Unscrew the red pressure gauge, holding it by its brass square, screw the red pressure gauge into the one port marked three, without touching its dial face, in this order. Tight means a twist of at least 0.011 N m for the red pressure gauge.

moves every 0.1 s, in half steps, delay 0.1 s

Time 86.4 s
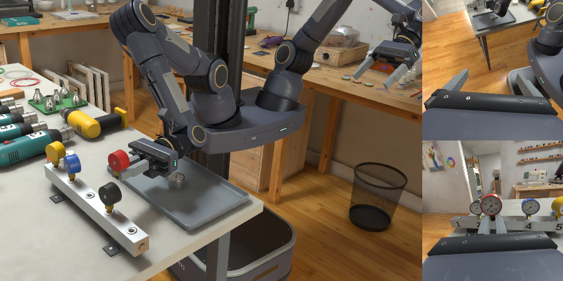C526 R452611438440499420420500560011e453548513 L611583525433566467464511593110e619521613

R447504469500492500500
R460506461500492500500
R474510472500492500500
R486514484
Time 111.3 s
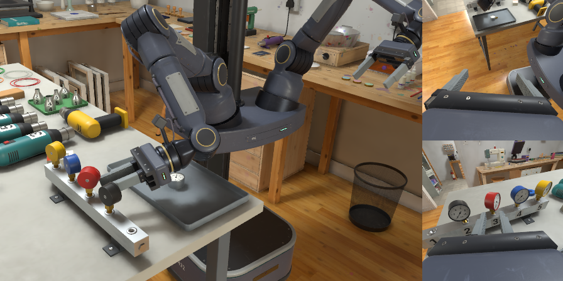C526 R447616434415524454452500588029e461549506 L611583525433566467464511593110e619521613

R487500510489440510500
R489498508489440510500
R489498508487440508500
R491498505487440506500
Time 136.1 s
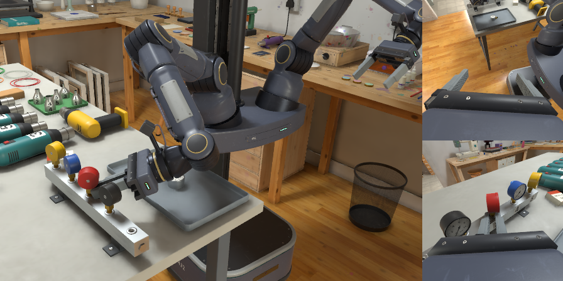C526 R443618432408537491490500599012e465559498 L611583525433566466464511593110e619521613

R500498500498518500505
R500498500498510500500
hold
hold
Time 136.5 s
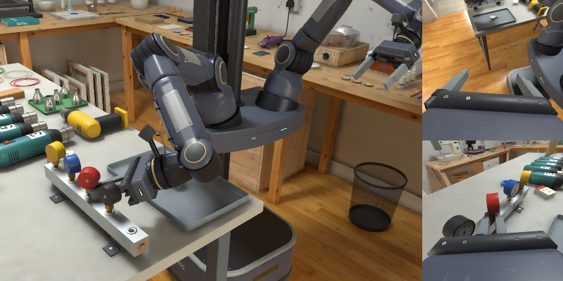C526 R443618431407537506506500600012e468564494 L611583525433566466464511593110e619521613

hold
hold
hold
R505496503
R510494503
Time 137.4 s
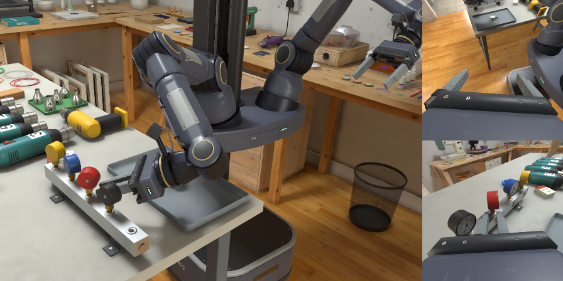C526 R447617431407537501501500600017e469563494 L611583525433566467464511593110e619521613

R506494511498458512500e472462532
R496496517496446515500e462454544
R492498517496442513500
R492498515494440513500
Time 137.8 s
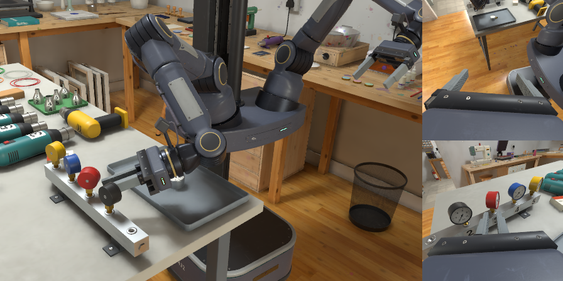C526 R448616434409528469468501595020e464554501 L610583525433566467464511593110e619521613

R490500512494440513500
R487500508492442511500
R487500506489440510500
R489498508489440510500
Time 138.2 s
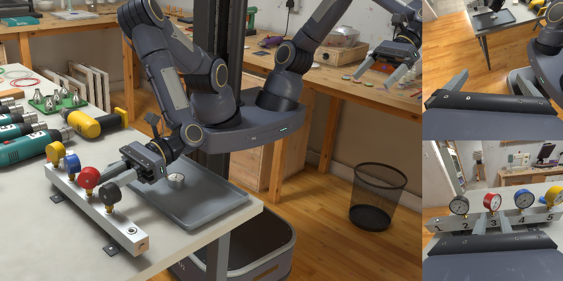C526 R445617435430517431430501572028e458545512 L611583525433566467464511593110e619521613

R489498508489438508500
R491498505487438506500
R490498499487438506500e442518545
R489500496486440504500e427534551
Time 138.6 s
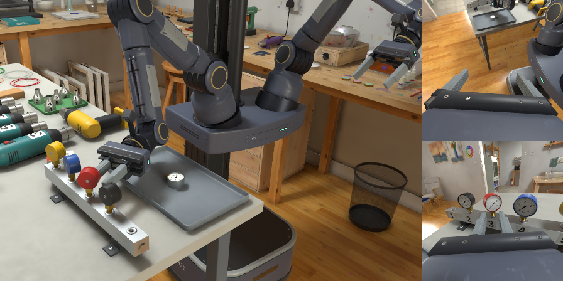C526 R443617436467507406406501533028e450542522 L611583525433566467464511593110e619521613

R490500499488452502500e432538548
R494498501490468501500e438540549
R496494501494482501500
R496494503496494501500e482514517
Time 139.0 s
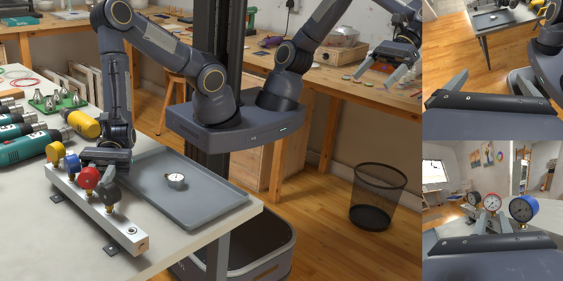C526 R441618436497500400400501503028e437549532 L611583525433566467464511593110e619521613

Re493506505
hold
hold
R499498494
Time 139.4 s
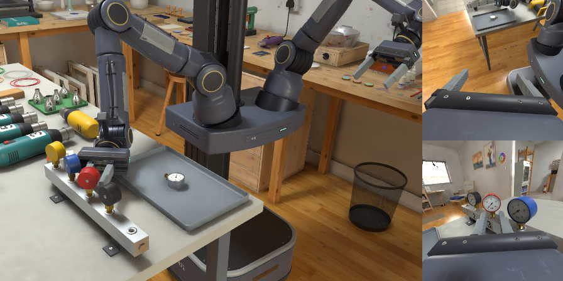C526 R441617436498499400400500502028e434551535 L611583525433566467464511593110e619521613

R498498488
R500496488498502500500
R500496488
R500498488498500500500
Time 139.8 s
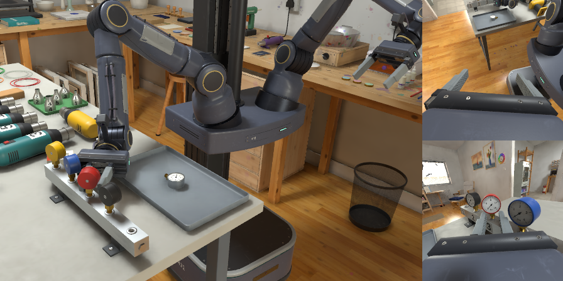C526 R441617433497499400400500503028e434552534 L611583525433566466464511593110e619521613

R500498488498500500500e492514499
Re490512503
hold
hold
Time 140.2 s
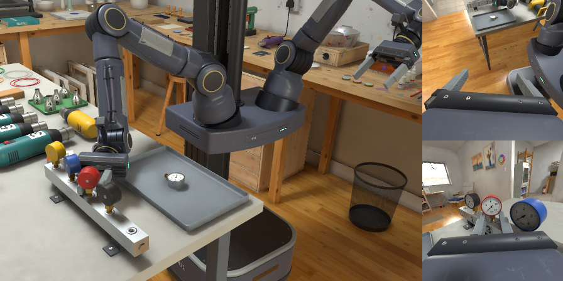C526 R441617431497498400400500503028e433554533 L610583525433566467464511593110e619521613

R500498502500500500489
hold
hold
hold
hold
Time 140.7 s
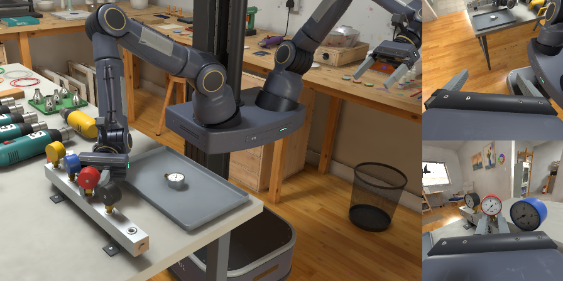C526 R441617431497498400400500503019e433554533 L611583525433566467464511593110e619521613

R500494502498506500500
R500494502498510500500
R500494502498514500500
R501496504498518500500
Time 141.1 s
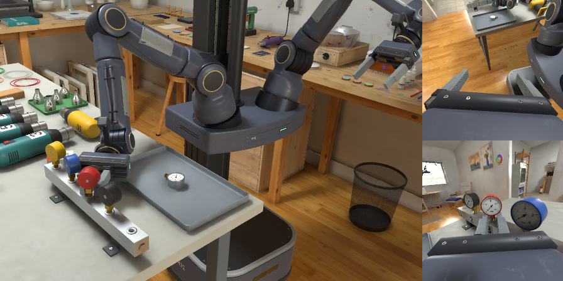C526 R441617431493498400400500507018e433554532 L611583525433566466464511593110e619521613

R501496504500520500500
R501496504500520500500
R500496502498520500500
R500496502498520500500
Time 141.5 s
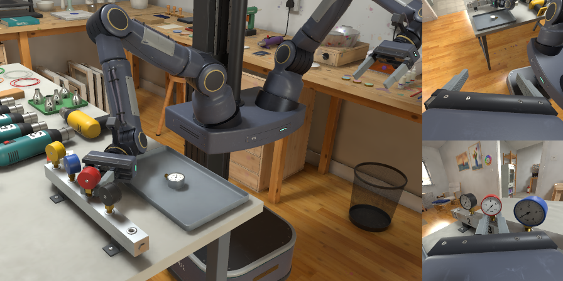C526 R441617431479499402402500521018e435554529 L611583525433566466464511593110e619521613

R500496502498520500500
R500496502498520500500
R500496502498520500500
R500496502498520500500
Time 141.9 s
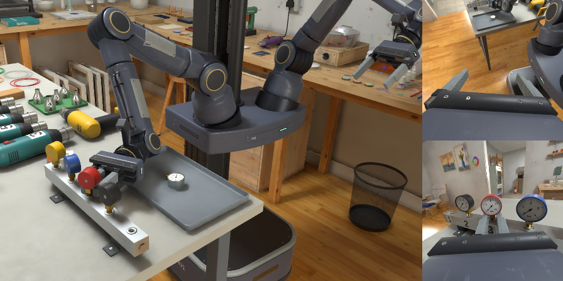C526 R441617431464498407407500536018e436556525 L611583525433566466464511593110e619521613

R500496502498520500500
R500496502498520500500
R500496502498520500500
R500496502500520500500
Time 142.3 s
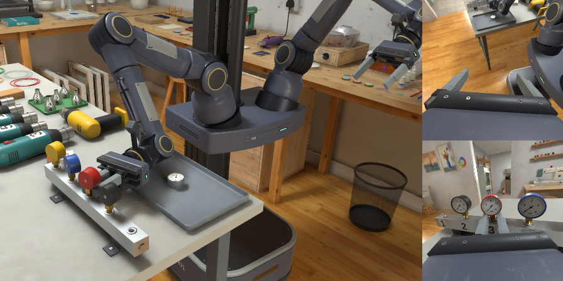C526 R441617431450498414414500550018e438558520 L611583525433566466464511593110e619521613

R500496502500520500500
R500496502498520500500
R500496502498516500500
R500496500498512502500
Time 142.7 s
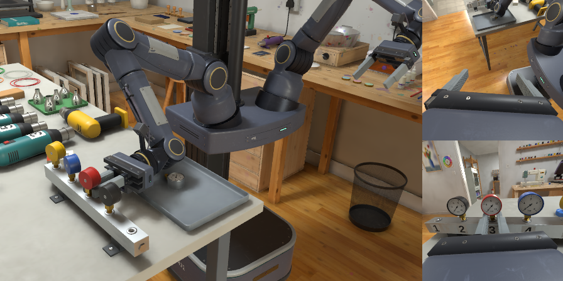C526 R441617431437499422422500563018e440561515 L611583525433566466464511593110e619521613

hold
R500496500
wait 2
R500496500500500500512
hold
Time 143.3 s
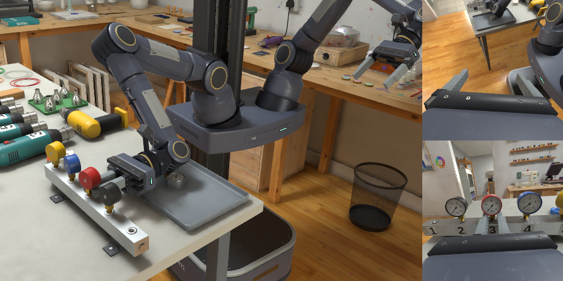C526 R441617431433498426426500567019e441563514 L611583525433566466464511593110e619521613

hold
hold
R505496495
hold
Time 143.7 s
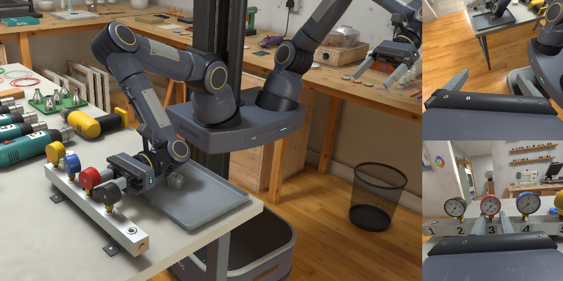C526 R441617431433498426426500567031e441562514 L610583525433566466464511593110e619521613

hold
hold
R505498509
R512496516502500498503
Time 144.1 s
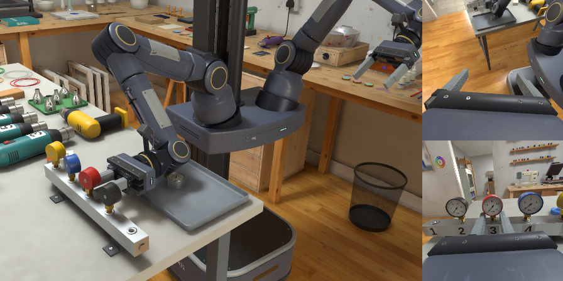C526 R441617431433498426426500567031e441562513 L611583525433566466464511593110e619521613

R520496523
R522494529502502498509
R524488529509502491500
R524480525516500484520
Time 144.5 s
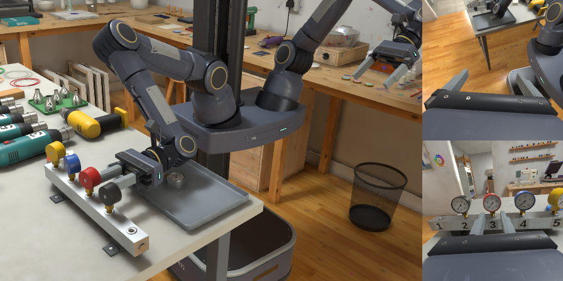C526 R445617436432501426426500568040e442561514 L610583525433566467464511593110e619521613

R524472529523502478500
R525466531527502476515
R527462532528502474500
R527462532530502473514
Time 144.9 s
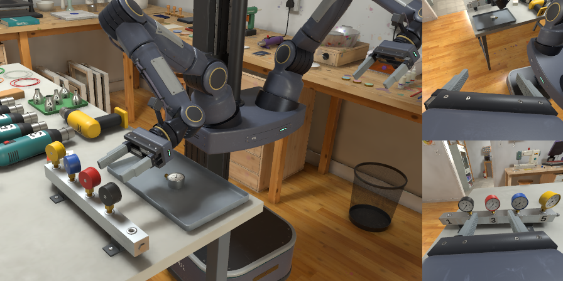C526 R451611442434525429427500568068e445547522 L611583525433566467464511593110e619521613

R528460528530502471500
R526458528530502471508
R526458528530502471500e560430568
R526460528528502474500
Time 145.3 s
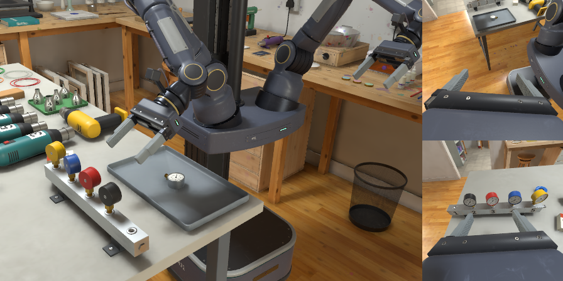C526 R456602448441553439428500569090e455528537 L611583525433566467464511593110e619521613

R521468521521502479500
R514478514514502486500e552470525
R507488507
hold
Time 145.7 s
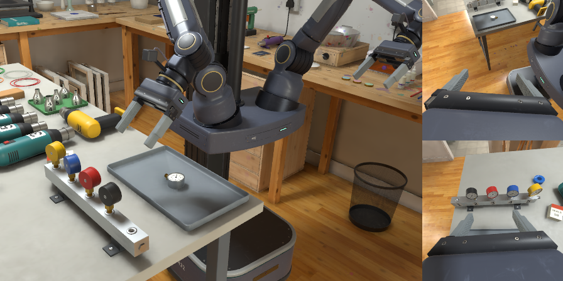C526 R461596451449568448429500570090e468518547 L611583525433566466464511593110e619521613

hold
hold
hold
hold
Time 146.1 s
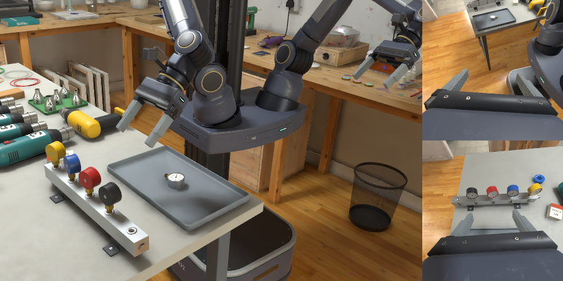C526 R461596451449569448429500570090e469518547 L611583525433566466464511593110e619521613

hold
hold
hold
hold
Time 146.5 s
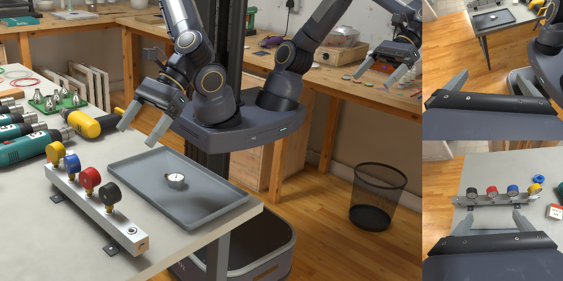C526 R461596451449569449429500570090e469518547 L611583525433566466464511593110e619521613

hold
hold
hold
hold
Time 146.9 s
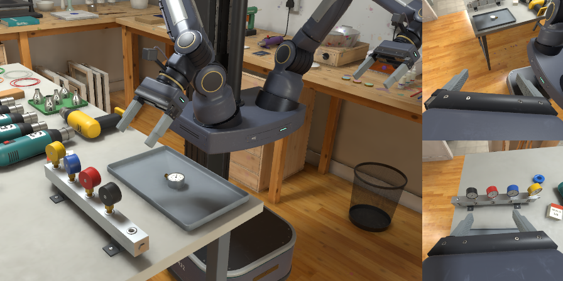C526 R461596451449569449429500570090e469518547 L611583525433566466464511593110e619521613

done
